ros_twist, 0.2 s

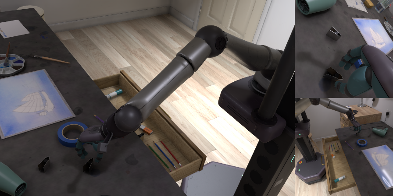R 152 708 823, 0 0 -100, 82 58 0, 33, tips 15 23 124, 24 71 125, 7 71 126, -10 40 66, -21 40 59. Camera -483 997 1628, 62 -48 -62, -54 -84 11

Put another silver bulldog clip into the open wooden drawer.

twist: {linear: {x: 0.001, y: 0.004, z: -0.104}, angular: {x: 0.00, y: 0.00, z: 0.00}}
gripper: {position: 0.014}
thumb: {thumb_x: -0.001, thumb_y: 0.060, thumb_z: 0.000}
index: {index_x: 0.000, index_y: -0.058, index_z: 0.000}
middle: {middle_x: 0.000, middle_y: -0.065, middle_z: 0.000}
ring: {ring_x: 0.000, ring_y: 0.000, ring_z: 0.000}
little: {little_x: 0.000, little_y: 0.000, little_z: 0.000}
